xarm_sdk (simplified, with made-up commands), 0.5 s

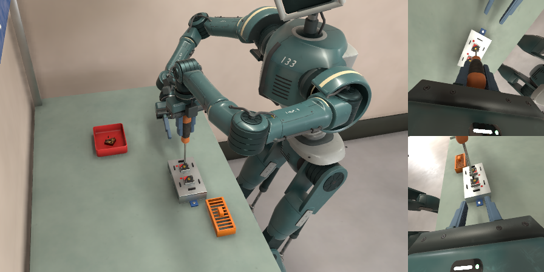R 394 -125 92, 6 86 -51, 100 -8 0, 40. L 403 -3 207, 0 -1 -100, -99 -16 0, 29. Base. Camera 726 953 1000, -29 -72 -63, -94 34 4
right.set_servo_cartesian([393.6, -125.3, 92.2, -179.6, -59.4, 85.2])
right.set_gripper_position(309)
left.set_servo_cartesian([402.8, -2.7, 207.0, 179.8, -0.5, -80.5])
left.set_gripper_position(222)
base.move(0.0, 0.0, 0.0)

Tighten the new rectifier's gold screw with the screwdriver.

right.set_servo_cartesian([393.5, -125.4, 92.2, -179.6, -59.4, 85.2])
left.set_servo_cartesian([402.7, -3.8, 207.7, 179.7, 0.2, -17.1])
left.set_gripper_position(0)
base.move(-0.1, 0.2, 0.0)
